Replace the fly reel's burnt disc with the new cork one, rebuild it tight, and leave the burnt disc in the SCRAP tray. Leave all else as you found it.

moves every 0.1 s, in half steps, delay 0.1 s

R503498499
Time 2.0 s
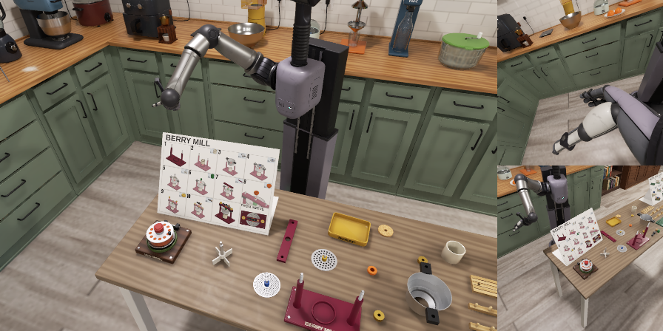C540 R405678568425551543563535569081t513490603i518589604m503590605r489590602e460609580

R503492499
R503478499e500482500
R503460499e500464500
R503448499e500450500
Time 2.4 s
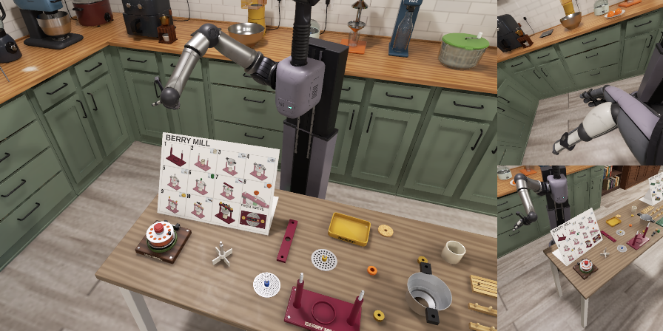C540 R405675568425551543563534569081t513490603i518589604m503590605r489590602e460608580

R503446499e500448500
R503452499e498452499
R502468501e498466499
hold
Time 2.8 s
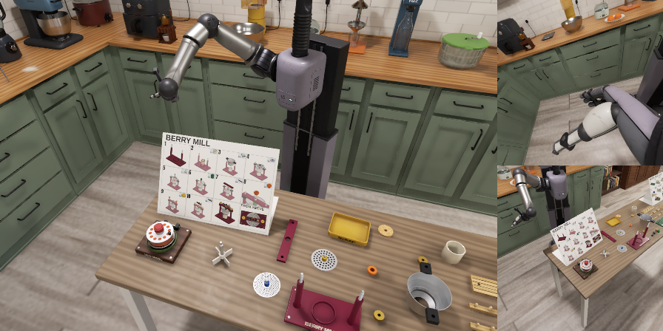C540 R405666568425551543563535569081t513490603i518589604m503590605r489590602e460599580

hold
hold
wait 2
B500499502
B500495506
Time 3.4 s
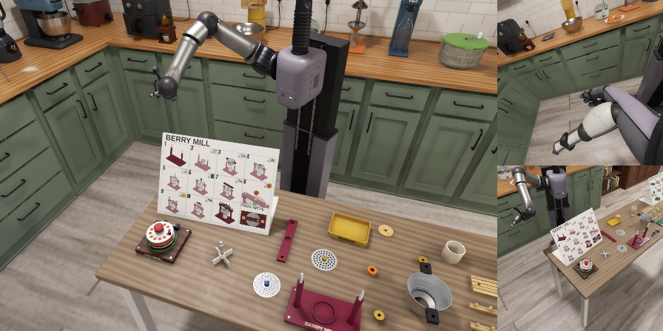C540 R405666568425551543563534569081t513490603i518589604m503590605r489590602e460597580

B500489511
B500484518
R499500502 B499479524
B499473530
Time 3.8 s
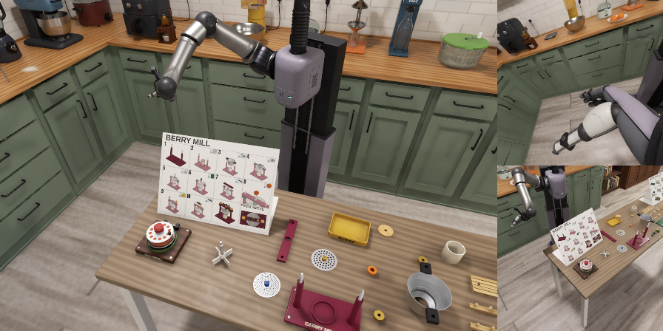C540 R403666566424551541561535571081t513490603i518589604m503590605r489590602e457597579

B500468535
B500464541
B500460546
B501455551
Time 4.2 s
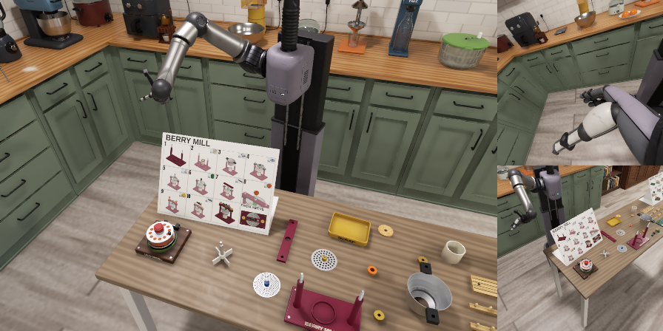C540 R393666557420551531552534578081t513490603i518589604m503590605r489590602e444597577

B501450555
B501446560
B501443564
B502440568
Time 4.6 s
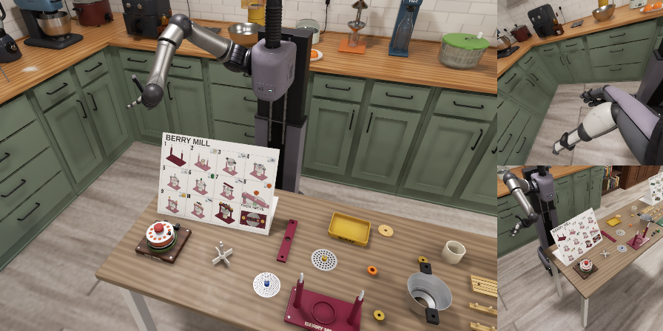C540 R383666545416551519540535585081t513490603i518589604m503590605r489590602e432597572

B502437572
B502434575
B502431577
B503429580
